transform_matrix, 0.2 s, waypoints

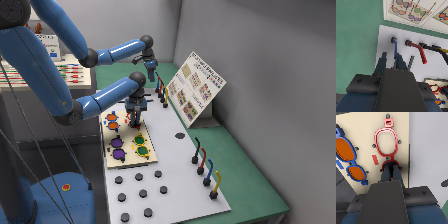R 454 3 840, 1 0 -100, 100 4 1, 12. L 612 331 907, 21 0 -98, 0 -100 0, 30. Base. Camera 253 -875 1503, 32 78 -54, 95 -30 13
right matrix: -0.042 0.999 0.007 0.454 0.999 0.042 0.001 0.003 0.001 0.007 -1.000 0.840; gripper: 0.012
left matrix: 0.977 0.003 0.211 0.612 0.003 -1.000 0.000 0.331 0.211 0.001 -0.977 0.907; gripper: 0.030
base: 0.000 0.000 0.000

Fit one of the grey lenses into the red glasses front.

right matrix: 0.064 0.998 -0.001 0.473 0.998 -0.064 -0.002 -0.007 -0.002 -0.001 -1.000 0.857
left matrix: 0.978 -0.001 0.209 0.614 -0.001 -1.000 0.001 0.331 0.209 -0.001 -0.978 0.906
